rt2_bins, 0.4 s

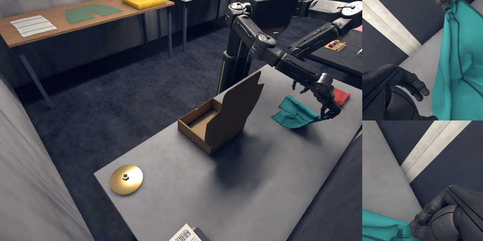R 672 4 134, 0 0 -100, 60 80 0, 0, tips 13 32 105, 20 37 104, 7 41 107, -9 36 47, -18 35 43. L 439 59 114, 0 0 -100, -86 -51 0, 31, tips 13 -17 104, 20 -61 106, 5 -61 105, -8 -33 55, -18 -33 50. Base. Camera 1104 -864 796, -66 22 -71, 31 95 1

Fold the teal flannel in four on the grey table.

0 128 128 128 128 128 128 253 128 128 128 128 128 128 128 128 128 128 128 128 128 128 128 129 112 114 128 128 183 159 128 128 128 128 128 128 128 128 128 128 128 128 128 128 128 128 128 128
